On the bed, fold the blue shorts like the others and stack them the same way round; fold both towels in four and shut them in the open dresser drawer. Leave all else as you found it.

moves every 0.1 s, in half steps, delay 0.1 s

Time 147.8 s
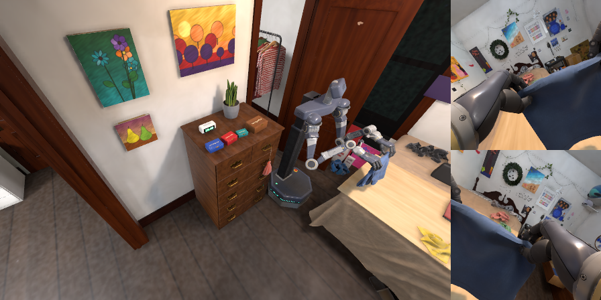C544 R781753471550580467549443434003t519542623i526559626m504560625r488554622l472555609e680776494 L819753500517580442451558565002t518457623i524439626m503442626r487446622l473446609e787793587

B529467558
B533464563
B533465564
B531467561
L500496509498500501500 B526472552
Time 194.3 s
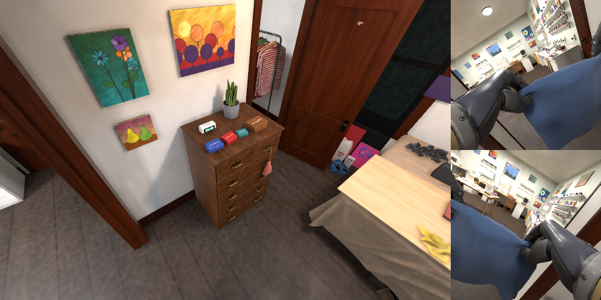C544 R175758706470583453431447450003t514542622i518561626m504559625r488554622l472555609e216797783 L202758667446583486568553550001t519457623i524439626m505442626r487447622l473446609e286798693

B544503501
R500500500 B547503501
B550503500
B553503500
B556503501
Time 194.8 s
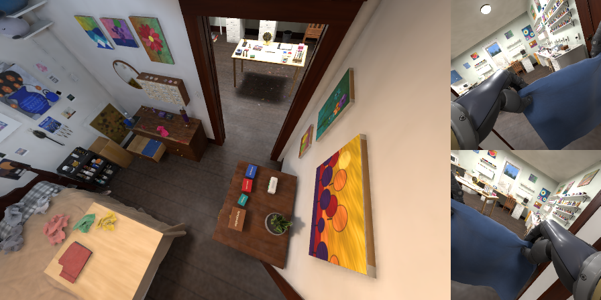C562 R902861419497583556527447580003t514542622i518561626m504559625r488554622l472555609e914900334 L857862434536583543473553420001t519457623i524439626m505442626r487447622l473446609e805902367

B558503501
B559504500
B561504500
B562504501
B562503501
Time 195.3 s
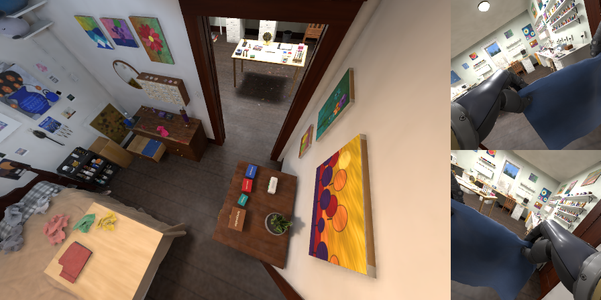C562 R910861452497583556527447580003t514542622i518561626m504559625r488554622l472555609e922901366 L866862467536583543473553420001t519457623i524439626m505442626r487447622l473446609e813902400

B562503501
B562504501
B562504501
B561503500
B560503500
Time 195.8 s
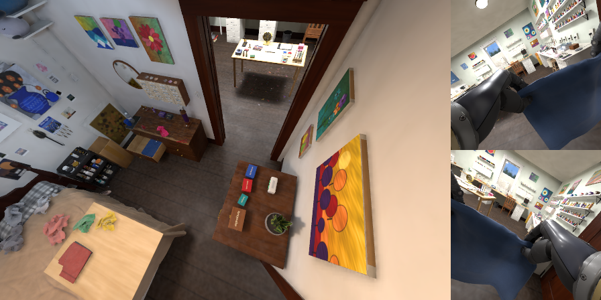C562 R919861485497583556527447580003t514542622i518561626m504559625r488554622l472555609e931901400 L874862500536583543474553419001t519457623i524439626m505442626r487447622l473446609e822902433

B558504501
B556504501
B554503500
B551503500
B548503501
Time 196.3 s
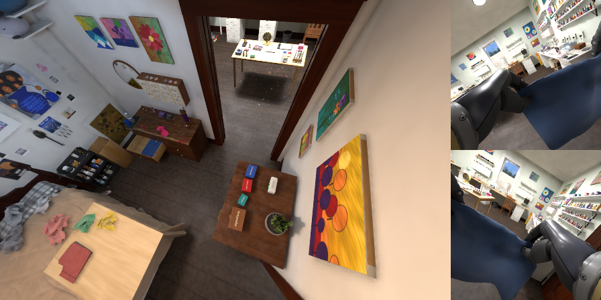C562 R927862515496583556526447581003t514542622i518561626m504559625r488554622l472555609e939901430 L882862530536583543474553419001t519457623i524439626m505442626r487447622l473446609e830902463

B545502501
B542502500
B538502500
B534502500
B530502501
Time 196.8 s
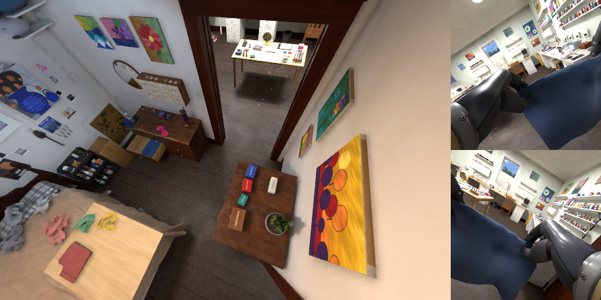C562 R932862536496583556526447581003t514542622i518561626m504559625r488554622l472555609e944901448 L887862550536583543474553419001t519457623i524439626m505442626r487447622l473446609e834902481

B525502501
B520501500
B516501500
B512501500
B507500500
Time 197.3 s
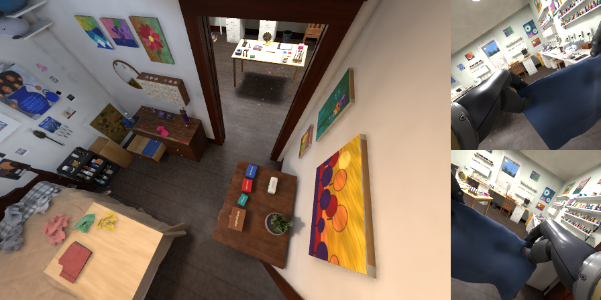C562 R935861548496583556526447581003t514542622i518561626m504559625r488554622l472555609e947901462 L890862562536583543474553419001t519457623i524439626m505442626r487447622l473446609e838902495

hold
B504500500
B510501501
B517501502
B523501502
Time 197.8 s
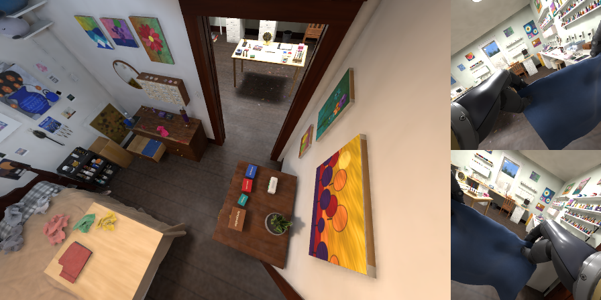C562 R936861551496583556526447580003t514542622i518561626m504559625r488554622l472555609e949900467 L891861566536583543474553419001t519457623i524439626m505442626r487447622l473446609e839902499

B529502502
B535502503
B540502504
B544502504
B548502504
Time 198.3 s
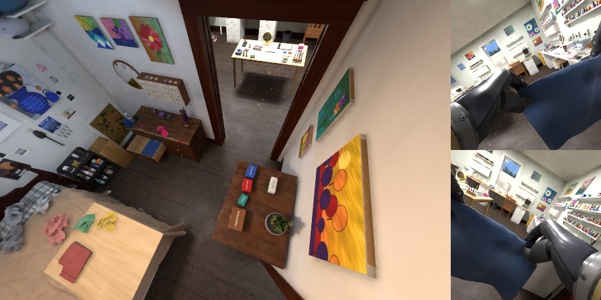C562 R940861572495583556525447581003t514542622i518561626m504559625r488554622l472555609e953900487 L894862586535583543475553419001t519457623i524439626m505442626r487447622l473446609e843902518

B552503505
B555503505
B557503505
B558503505
B559503505
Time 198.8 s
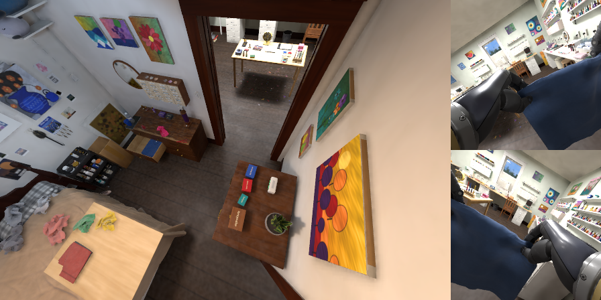C562 R945862603494583556523447581003t514542622i518561626m504559625r488554622l472555609e960900518 L899862617534583544477553418001t519457623i524439626m505442626r487447622l473446609e850902547

B560503505
B560503506
B559504506
B558503505
B556503504
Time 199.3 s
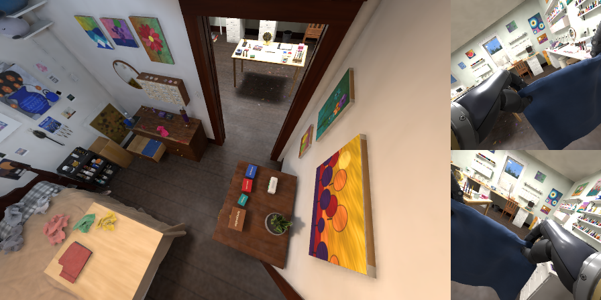C562 R949862634493583556522447582003t514542622i518561626m504559625r488554622l472555609e965901545 L903862646533583545478553418001t519457623i524439626m505442626r487447622l473446609e854902572

B552503505
B548503505
B544502504
B540502503
B535502503
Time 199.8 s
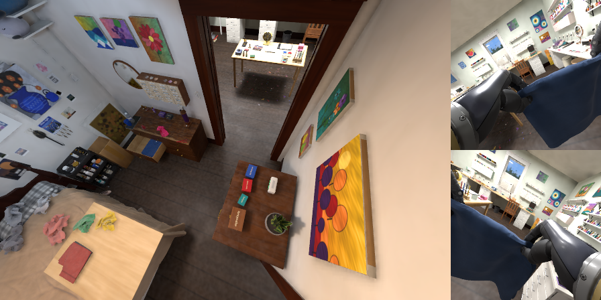C562 R953862661492583555521447582003t514542622i518561626m504559625r488554622l472555609e971901574 L907862673533583545480553418001t519457623i524439626m505442626r487447622l473446609e859902599

B529501503
B524501502
B518501501
B511501501
B505500501
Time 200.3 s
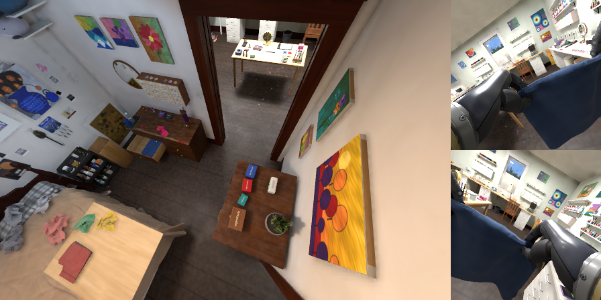C562 R954862675492583555520447582003t514542622i518561626m504559625r488554622l472555609e973901590 L908862687532583545480553417001t519457623i524439626m505442626r487447622l473446609e862902614

B504500503
B508500508
B514500516
B522501523
B529501530
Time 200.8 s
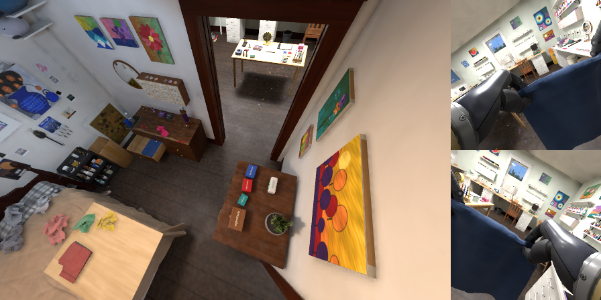C562 R950861683489583555516447583003t514542622i518561626m504559625r488554622l472555609e973901600 L904861692530583547484553417001t519457623i524439626m505442626r487447622l473446609e860902619

B535501536
B539502542
B544503547
B548503551
B552503555
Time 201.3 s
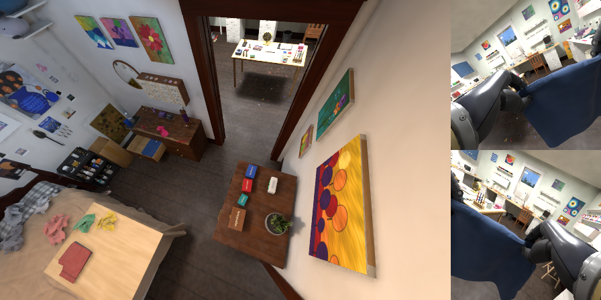C562 R932861712480583553502447585003t515542622i518561626m504559625r488554622l472555609e969900634 L885861713522583552498553415001t519457623i524439626m505442626r487447622l473446609e854902634

B555503558
Rt505530484 B558504561
B559504562
B559504563
B559504563
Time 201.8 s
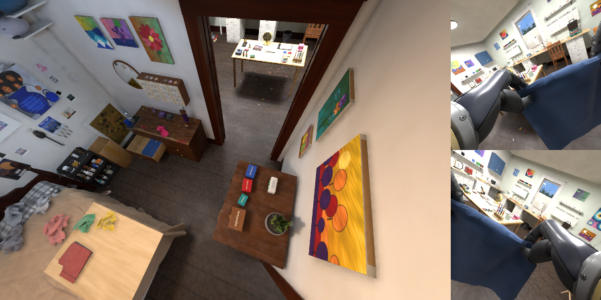C562 R899862747469583546482447583003t515542623i518561626m504559625r488554622l472555609e953900679 L853862737509583555518553417001t519457623i524439626m505442626r487446622l473446609e842902652

B559504562
B557504560
B554504558
B551503555
B547502550
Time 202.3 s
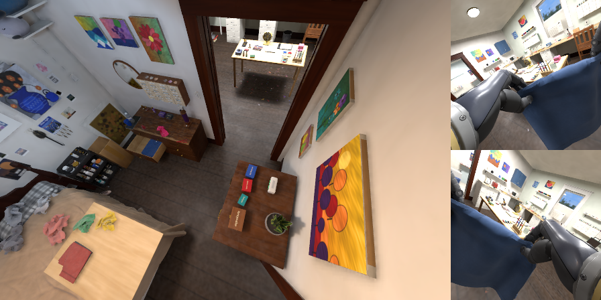C562 R860862772459583538464447577003t516542623i518561626m504559625r488553622l472555609e928901718 L817862752497583556536553423001t519457623i524439626m505442626r487446622l473446609e826902666

B543502545
B538502540
B532502534
B526501528
B520500522
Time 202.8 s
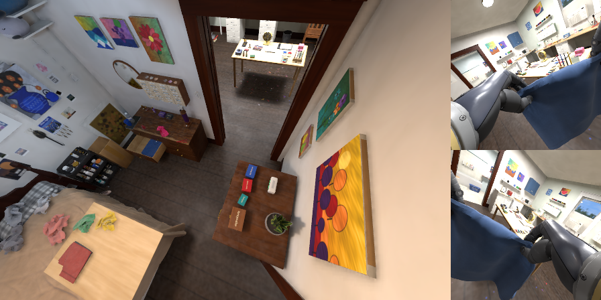C562 R832862783454583532453447571003t516542623i518561626m504559625r488553622l472555609e907901739 L793862757489583555547553430001t519457623i524439626m505442626r487446622l473446609e814902673

B513500515
B507500507
hold
hold
hold
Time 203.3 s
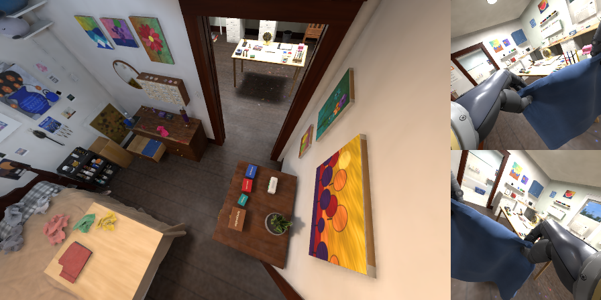C562 R827861784453583530451447569003t516542623i517561626m504559625r488553622l472555609e903901743 L788862757487583554549553431001t519457623i524439626m505442626r487447622l473446609e812902675

hold
hold
hold
hold
R503498496
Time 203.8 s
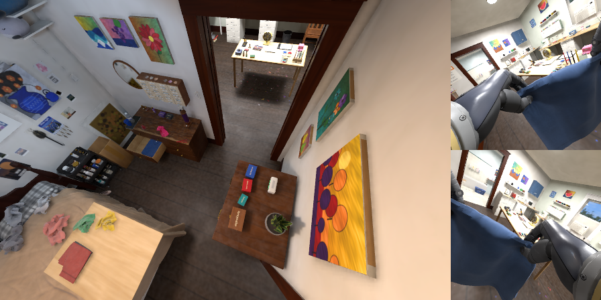C562 R827862784453583530451447569003t516542623i517561626m504559625r488553622l472555609e903901743 L788862757487583554549553431001t519457623i524439626m505442626r487447622l473446609e812902675

hold
hold
hold
hold
hold
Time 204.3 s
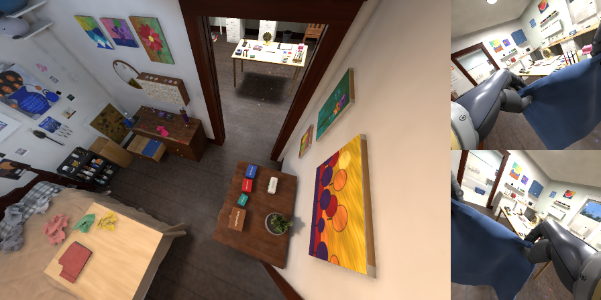C562 R827862784453583530451447569003t516542623i517561626m504559625r488553622l472555609e903901743 L788862757487583554549553431001t519457623i524439626m505442626r487447622l473446609e812902675

hold
hold
hold
hold
hold
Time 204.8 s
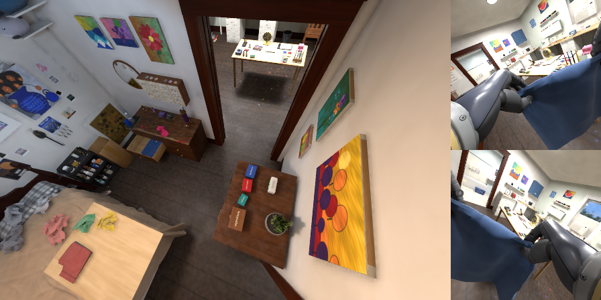C562 R827862784453583530451447569003t516542623i517561626m504559625r488553622l472555609e903901743 L788862757487583554549553431001t519457623i524439626m505442626r487447622l473446609e812902675

hold
hold
hold
hold
hold
